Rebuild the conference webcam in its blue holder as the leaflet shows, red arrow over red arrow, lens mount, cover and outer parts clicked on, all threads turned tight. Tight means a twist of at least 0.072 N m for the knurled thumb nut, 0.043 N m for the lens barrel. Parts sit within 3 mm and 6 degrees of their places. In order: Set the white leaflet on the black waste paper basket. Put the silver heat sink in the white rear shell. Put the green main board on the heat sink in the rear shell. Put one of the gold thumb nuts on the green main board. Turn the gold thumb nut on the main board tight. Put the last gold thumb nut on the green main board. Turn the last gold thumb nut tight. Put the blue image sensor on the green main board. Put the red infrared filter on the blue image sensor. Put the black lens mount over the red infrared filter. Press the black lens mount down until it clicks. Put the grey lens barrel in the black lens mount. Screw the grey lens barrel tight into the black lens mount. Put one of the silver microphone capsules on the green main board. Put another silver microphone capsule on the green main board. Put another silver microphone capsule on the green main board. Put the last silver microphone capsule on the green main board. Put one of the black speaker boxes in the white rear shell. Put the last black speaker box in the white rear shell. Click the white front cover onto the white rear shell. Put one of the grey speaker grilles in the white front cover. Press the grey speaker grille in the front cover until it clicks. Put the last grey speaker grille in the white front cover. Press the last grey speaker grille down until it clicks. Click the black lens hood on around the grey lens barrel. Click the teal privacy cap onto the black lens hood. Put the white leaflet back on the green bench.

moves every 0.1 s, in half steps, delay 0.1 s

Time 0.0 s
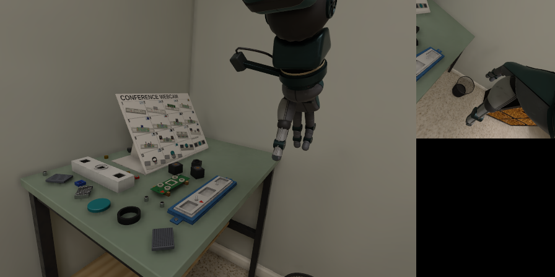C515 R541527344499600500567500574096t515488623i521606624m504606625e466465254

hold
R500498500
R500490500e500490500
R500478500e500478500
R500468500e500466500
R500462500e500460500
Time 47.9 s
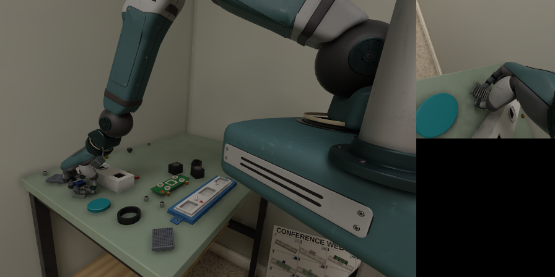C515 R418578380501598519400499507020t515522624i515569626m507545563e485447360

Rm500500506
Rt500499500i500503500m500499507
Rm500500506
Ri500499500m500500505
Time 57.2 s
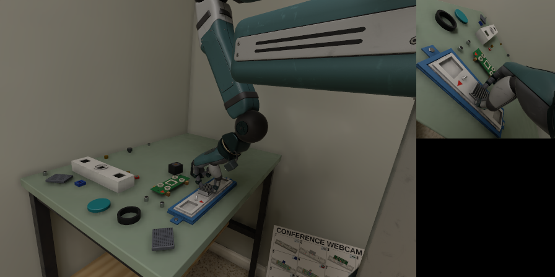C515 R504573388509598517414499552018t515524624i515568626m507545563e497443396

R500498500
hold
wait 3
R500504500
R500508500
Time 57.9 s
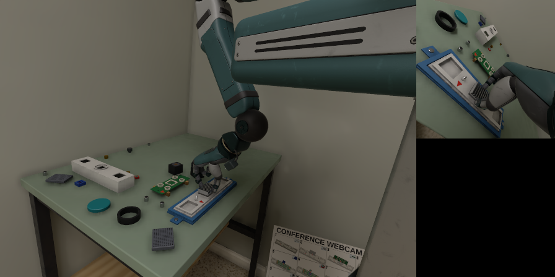C515 R504573387509598517414499552018t515524624i515568626m507545563e497443396

R500510500
R500510500
hold
hold
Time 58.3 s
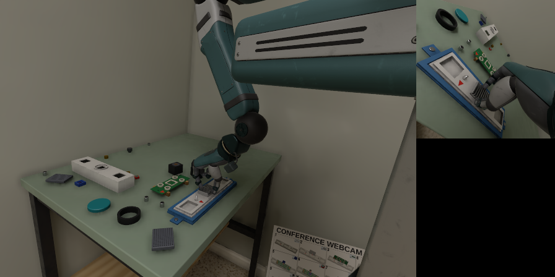C515 R504574387509598517414498552017t515524624i515568625m507545563e497444397

R500498500
R500492500
hold
R501496498
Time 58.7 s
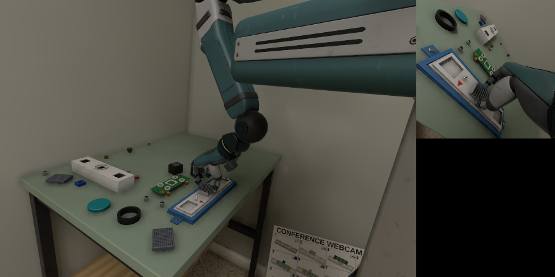C515 R504573388509598517414499552018t515524624i515568626m507545563e497444396

hold
hold
hold
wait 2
R501500502497500497500
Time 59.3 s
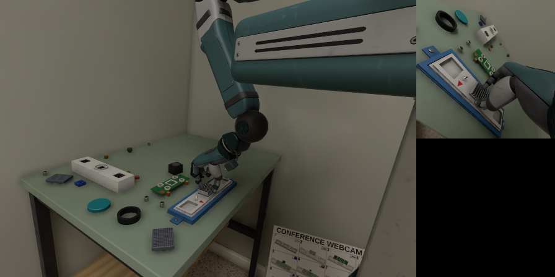C515 R504573387509598517414499552018t515524624i515568626m507545563e497443396

R501502504495500495500
R501504502495500495500
R500506500
hold
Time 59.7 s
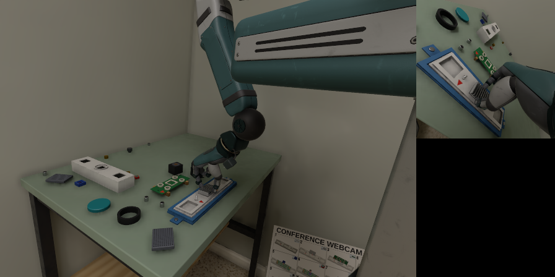C515 R504574388512598515414503552018t515524624i515568626m507545563e497441396

R499502498
hold
R498502499
R500502500502500501500
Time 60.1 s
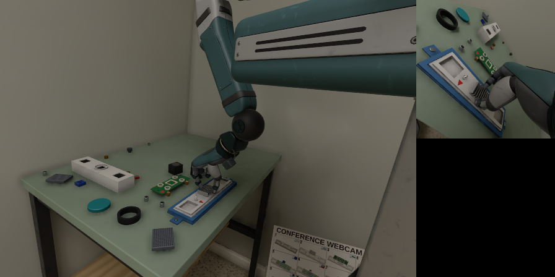C515 R504574388512598514414503552018t515523624i515567625m507545563e497442396

R500504500501500502500
R500504500503500503500
R502506499505500505500
hold
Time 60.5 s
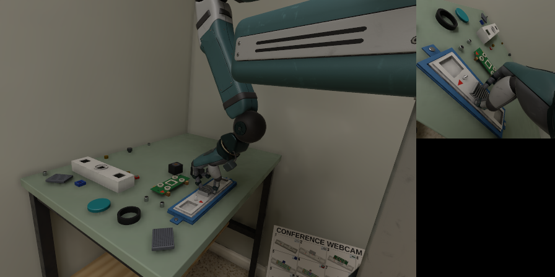C515 R504574388510598516414500552018t515523624i515567625m507545563e497443396

hold
R500504500500500500500
hold
Rt501508498i501492498
Rt500503500i500497500
Rt500499500i500501500
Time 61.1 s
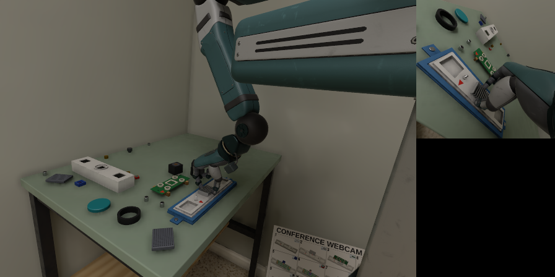C515 R504574387508598518414498552018t514523624i515567625m507545563e497445397

Rt500497500i500504500
Rt500495500i500506500
Ri500508500m500499505
Rt501499500i501508500m500498507
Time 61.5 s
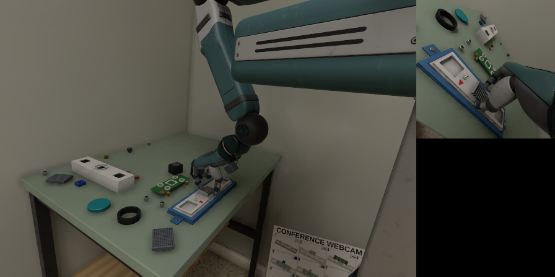C515 R504575387508598518414498552025t514518625i515572625m507544564e497445397

Ri501505500m500498508
Ri501500500m499500506
Rt501501500i500498500m499501504
Rt501502500
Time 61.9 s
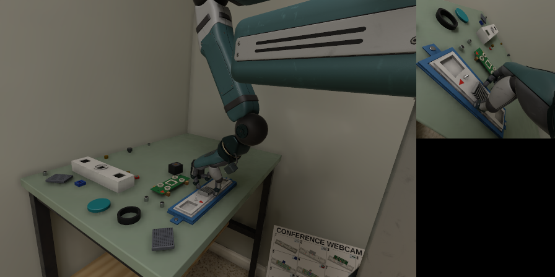C515 R504575387508598517414498552026t515518624i516576625m506543572e497445397

hold
Rm500500501
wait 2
R499502502
R499504502
Rt501502500
hold
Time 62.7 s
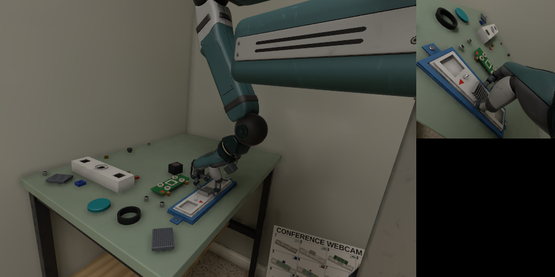C515 R504575388509598517414498552025t515519624i515575625m506543574e497445397

hold
R497492497500498500500
R495484495
R496484493499496498500
R496488493t500499500
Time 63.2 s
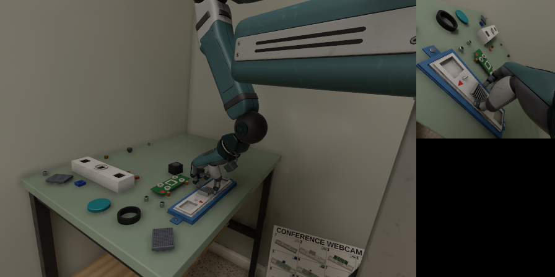C515 R504573387509598517414499551024t516520625i515575625m506543574e496442396

hold
hold
hold
Rt500512500i500489500
hold
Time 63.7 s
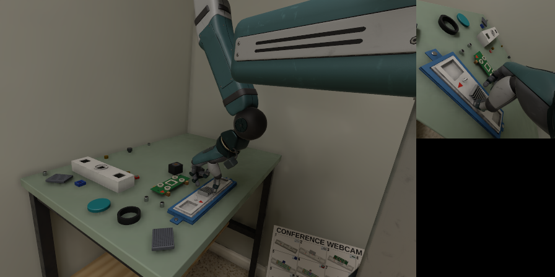C515 R503572386509598517413500550024t515520625i515574625m506543574e496441395

Rt500512500i500488500
Rt500502499i500498499
Rt500506498i501494498m500500498
Rt500510497i501491497m500500497
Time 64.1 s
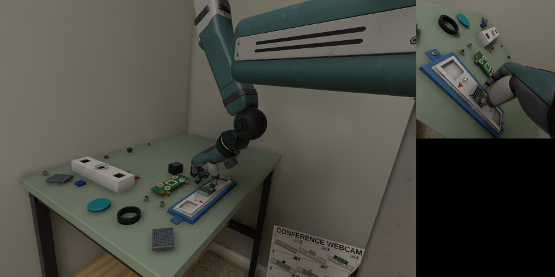C515 R503572386509598517413500550007t516531624i516563625m506543574e496441395

Ri501491498
Rt499499502i499502502m500500502
Rt500494502i499507502
Rt500499501i500501501m500500501
